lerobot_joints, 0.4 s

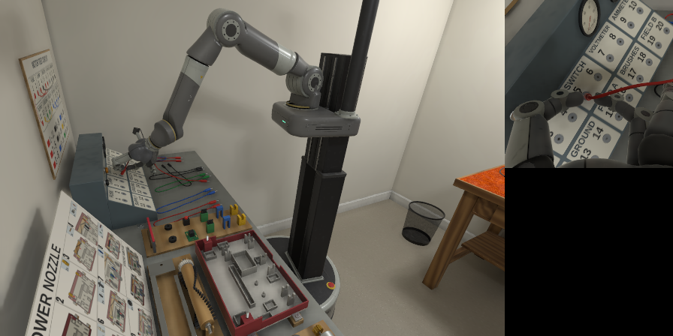R joints -15 60 -10 98 59 -29 110, 783 -24 120, 67 -33 -67, -67 -65 -35, 16, tips 0 -21 158, 30 125 157, 0 18 160, -30 125 157. Torso joints 919. Base. Camera 566 1036 609, -26 -87 -43, -96 26 6
{"j1.pos": -15.5, "j2.pos": 59.6, "j3.pos": -10.4, "j4.pos": 98.0, "j5.pos": 58.7, "j6.pos": -29.4, "j7.pos": 109.6, "grip.pos": 10, "thumb_x.pos": 0.0, "thumb_y.pos": -20.6, "thumb_z.pos": 157.6, "index_x.pos": 30.3, "index_y.pos": 124.6, "index_z.pos": 156.9, "middle_x.pos": 0.0, "middle_y.pos": 18.2, "middle_z.pos": 159.7, "ring_x.pos": -30.3, "ring_y.pos": 125.1, "ring_z.pos": 156.6, "t1.pos": 919.4, "forward.pos": 0.0, "left.pos": 0.0, "turn_left.pos": 0.0}

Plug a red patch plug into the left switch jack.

{"j1.pos": -9.3, "j2.pos": 56.6, "j3.pos": -7.5, "j4.pos": 97.3, "j5.pos": 49.9, "j6.pos": -17.5, "j7.pos": 105.7, "grip.pos": 10, "thumb_x.pos": 0.0, "thumb_y.pos": -20.5, "thumb_z.pos": 157.7, "index_x.pos": 30.3, "index_y.pos": 124.8, "index_z.pos": 156.7, "middle_x.pos": 0.0, "middle_y.pos": 17.7, "middle_z.pos": 159.8, "ring_x.pos": -30.3, "ring_y.pos": 125.0, "ring_z.pos": 156.7, "t1.pos": 919.4, "forward.pos": 0.1, "left.pos": 0.0, "turn_left.pos": 0.0}
